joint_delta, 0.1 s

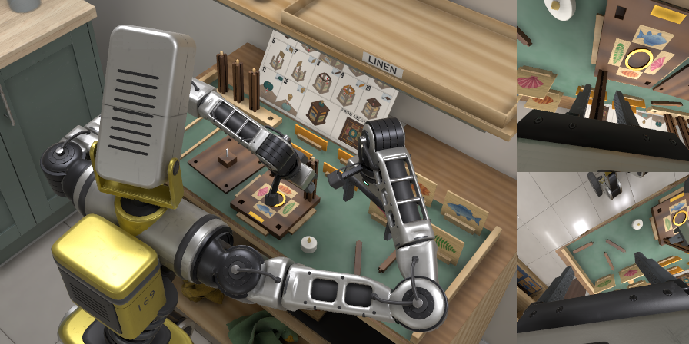R joints 119 74 -86 117 -67 114 -112, 322 -321 261, 0 0 -100, 34 94 0, 110. L joints 96 -1 -96 96 65 -84 94, 439 -101 107, 50 -5 -87, 9 100 0, 42. Torso joints 360. Base. Camera -459 -611 1235, 56 40 -73, 58 -82 0

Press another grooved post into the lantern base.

R500500500500500499500500 L504552503568497492508500 B500500500
